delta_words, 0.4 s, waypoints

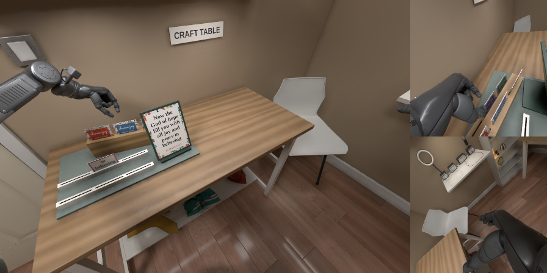R 395 183 228, -6 47 88, 89 42 -16, 96, tips 15 -12 123, 21 106 124, 4 106 125, -13 107 122, -28 104 102. L -370 357 545, 36 93 -9, -23 -1 -97, 10, tips 15 -29 124, 15 -65 126, 6 -43 74, -10 -40 66, -21 -39 60. Base. Camera 535, -1 67 74, 100 2 0

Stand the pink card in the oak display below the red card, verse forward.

R right 0 L left 5 up 5 near 30 tipaway 7 cw 24 tipleft 7 open 1t500501500i500500500m500500500l500500500 B500500500
